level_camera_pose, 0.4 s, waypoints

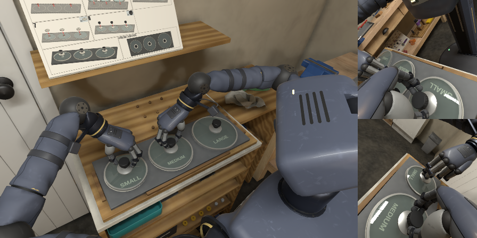R 3 584 513, 0 100 -1, -85 0 -53, 26, tips 14 26 124, 24 66 126, 7 67 126, -10 43 56, -22 41 51. L -141 585 424, 0 100 0, -100 0 -3, 36, tips 15 -21 125, 23 -72 126, 6 -72 126, -10 -40 66, -21 -38 59. Base. Camera 671, 4 68 73, 100 -5 0
R501646378500600499415500447026t500500500i500500500m500500500r500500500l500500500 L465646356500600500400500497036t500500500i500500500m500500500r500500500l500500500 B500500500

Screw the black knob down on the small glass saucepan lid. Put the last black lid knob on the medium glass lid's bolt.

R501646378499600499400499509011t502512497i499495499m500494498l501500500
